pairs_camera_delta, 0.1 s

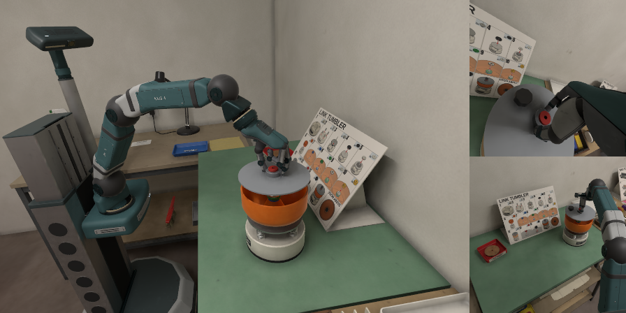R 102 33 666, 12 87 49, 87 15 -48, 20, tips 15 22 124, 15 70 125, 7 44 63. Camera 575, -8 -89 -44

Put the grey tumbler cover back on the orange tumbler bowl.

position x=+1 y=+2 z=+0 rotation rx=+0.0 ry=+0.0 rz=+0.0 grip=-15 thumb thumb_x=+1 thumb_y=+18 thumb_z=-5 index index_x=+3 index_y=-18 index_z=-5 middle middle_x=+0 middle_y=+0 middle_z=+0
